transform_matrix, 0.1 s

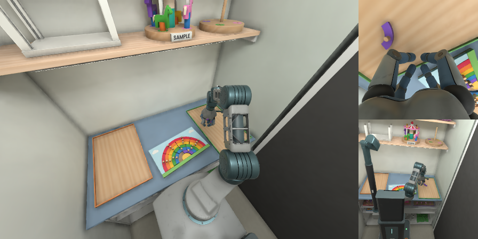R 485 -349 70, 0 0 -100, -27 96 0, 24, tips 0 -22 157, 21 0 157, 0 22 157, -22 0 157. Base. Camera 12 128 788, 62 -30 -73, -44 -90 0
matrix: -0.963 -0.269 -0.002 0.485 -0.269 0.963 0.003 -0.349 0.001 0.003 -1.000 0.070; gripper: 0.024; thumb: 0.000 -0.022 0.157; index: 0.021 0.000 0.157; middle: 0.000 0.022 0.157; ring: -0.022 0.000 0.157
base: 0.000 0.000 0.000

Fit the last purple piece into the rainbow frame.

matrix: -0.923 -0.385 0.006 0.510 -0.385 0.923 -0.001 -0.393 -0.005 -0.003 -1.000 0.070; index: 0.021 0.000 0.158
